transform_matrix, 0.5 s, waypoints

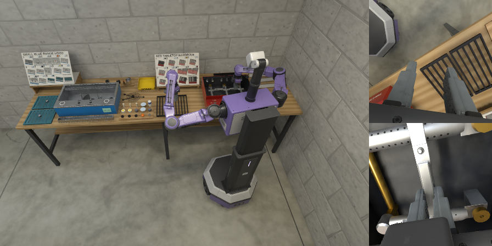R 558 -178 102, -1 0 -100, 98 -19 -1, 13. L 340 461 315, 0 0 -100, 82 57 0, 40. Base. Camera -873 691 1445, 63 -16 -76, -26 -97 0
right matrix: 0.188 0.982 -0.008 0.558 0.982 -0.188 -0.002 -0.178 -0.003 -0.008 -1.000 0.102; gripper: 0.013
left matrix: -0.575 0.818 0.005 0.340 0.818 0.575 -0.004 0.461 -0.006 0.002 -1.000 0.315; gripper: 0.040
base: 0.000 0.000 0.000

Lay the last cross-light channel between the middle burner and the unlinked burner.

right matrix: 0.188 0.982 -0.004 0.558 0.982 -0.188 0.004 -0.178 0.003 -0.004 -1.000 0.102; gripper: 0.055
left matrix: -0.575 0.818 0.006 0.341 0.818 0.575 -0.005 0.460 -0.007 0.002 -1.000 0.315
base: 0.000 0.000 -0.001
